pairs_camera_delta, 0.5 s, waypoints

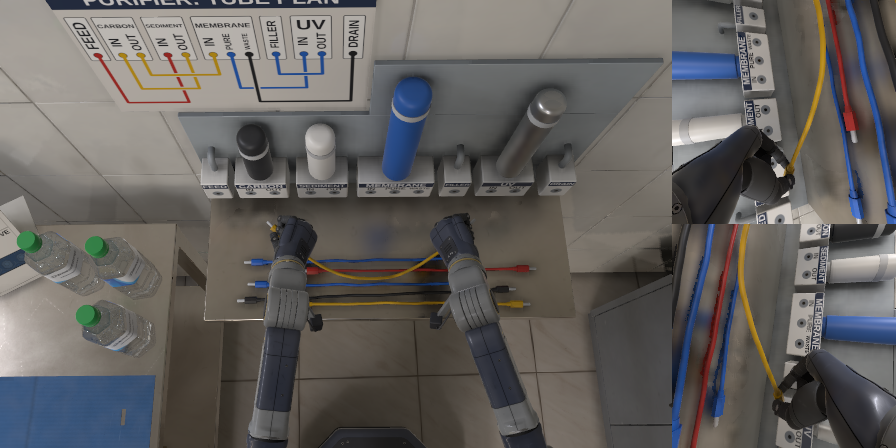R 252 11 1182, 53 -29 80, -69 -69 22, 3, tips 15 34 124, 16 57 126, 6 45 62, -10 43 56, -22 41 51. L -111 17 1180, -55 -27 79, -68 69 -24, 1, tips 14 -36 124, 16 -58 125, 6 -45 63, -10 -42 56, -22 -41 51. Base. Camera 1212, 0 -32 -95

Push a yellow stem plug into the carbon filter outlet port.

R: position x=-72 y=-12 z=-6 rotation rx=-1.0 ry=-6.9 rz=-20.4 grip=-3 thumb thumb_x=+3 thumb_y=+16 thumb_z=-6 index index_x=+3 index_y=-16 index_z=-7 middle middle_x=+0 middle_y=+0 middle_z=+0 ring ring_x=+0 ring_y=+0 ring_z=+0 little little_x=+0 little_y=+0 little_z=+0 | L: position x=-8 y=-14 z=-6 rotation rx=-1.4 ry=+6.6 rz=+20.9 grip=-1 thumb thumb_x=+5 thumb_y=-26 thumb_z=-11 index index_x=+5 index_y=+25 index_z=-12 middle middle_x=+0 middle_y=+1 middle_z=+0 ring ring_x=+0 ring_y=-1 ring_z=-1 little little_x=+0 little_y=+0 little_z=+0 | base forward=+0 left=+0 turn_left=+0.0
